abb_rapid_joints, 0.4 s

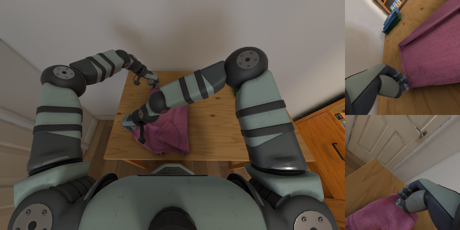R joints 113 -4 69 109 29 11 -51, 332 188 59, 0 7 -100, 26 96 7, 0, tips 14 36 102, 18 49 105, 4 49 105, -11 44 103. L joints 105 20 52 61 30 -36 -97, 623 118 34, -1 7 -100, -37 93 7, 0, tips 14 -36 103, 17 -49 105, 3 -48 104, -11 -43 103. Torso joints 647. Base. Head 0 60. Camera 122 2 563, 49 0 -87, 0 -100 0
T_ROB_R: MoveAbsJ [112.9,-4.1,69.3,109.4,29.2,10.8,-50.8], vmax, fine, tool0;
T_ROB_R: g_MoveTo 0.1;
T_ROB_R: Set_thumb [14.4,36.2,102.1];
T_ROB_R: Set_index [17.9,49.1,104.7];
T_ROB_R: Set_middle [3.6,48.7,105.0];
T_ROB_R: Set_ring [-10.6,44.4,102.6];
T_ROB_L: MoveAbsJ [104.5,20.3,52.2,60.8,29.7,-36.2,-97.0], vmax, fine, tool0;
T_ROB_L: g_MoveTo 0.0;
T_ROB_L: Set_thumb [13.5,-36.2,102.7];
T_ROB_L: Set_index [17.1,-48.7,105.3];
T_ROB_L: Set_middle [3.1,-47.6,104.4];
T_ROB_L: Set_ring [-10.6,-43.5,102.6];
Set_torso [646.7];
Set_base [0.0,0.0,0.0];
Set_head [0.0,60.1];

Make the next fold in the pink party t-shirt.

T_ROB_R: MoveAbsJ [114.6,1.2,70.0,113.8,26.9,10.0,-53.3], vmax, fine, tool0;
T_ROB_R: g_MoveTo 0.0;
T_ROB_R: Set_thumb [15.0,47.9,96.9];
T_ROB_R: Set_index [17.2,39.0,100.6];
T_ROB_R: Set_middle [3.9,43.6,102.8];
T_ROB_R: Set_ring [-10.6,45.1,102.6];
T_ROB_L: MoveAbsJ [106.2,17.1,50.4,59.7,31.8,-36.7,-96.8], vmax, fine, tool0;
T_ROB_L: Set_thumb [14.8,-49.7,96.9];
T_ROB_L: Set_index [16.7,-37.7,101.1];
T_ROB_L: Set_middle [3.6,-43.6,102.6];
T_ROB_L: Set_ring [-10.6,-43.4,102.6];
Set_base [0.0,-0.2,0.0];
